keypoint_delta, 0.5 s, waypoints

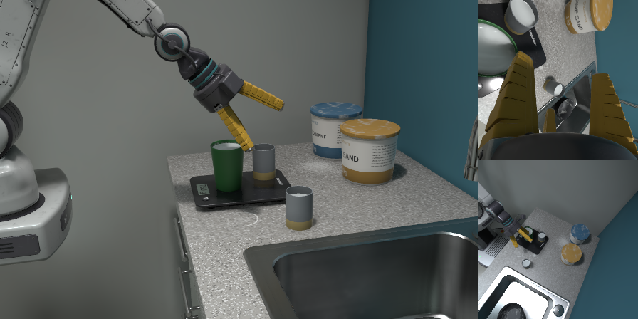R 30 307 1012, 65 75 9, 74 -66 11, 96. Camera 477, -1 34 94, 100 3 0

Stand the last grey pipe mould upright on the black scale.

R557536427492501489494516461
